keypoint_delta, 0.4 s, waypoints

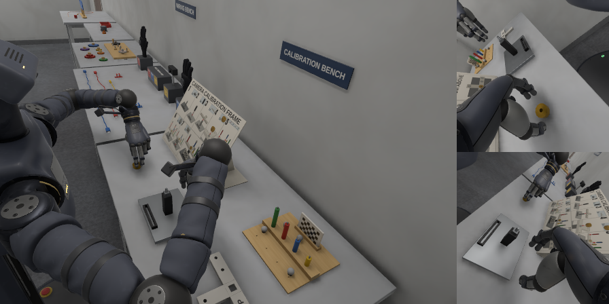R -63 546 603, 0 100 1, -46 -1 89, 59, tips 15 9 124, 24 84 125, 6 83 125, -10 41 66, -22 39 59. L -300 640 875, 0 100 0, -51 0 86, 56, tips 15 -12 124, 24 -82 125, 6 -83 125, -10 -40 66, -21 -39 60. Base. Camera 683, 4 55 83, 100 -8 0

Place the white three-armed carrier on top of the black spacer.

R586541376502500495497501503t500500500i500500500m500500500r500500500l500500500 L500500500497500504502500497t500500500i500500500m500500500r500500501l500500500 B500500500
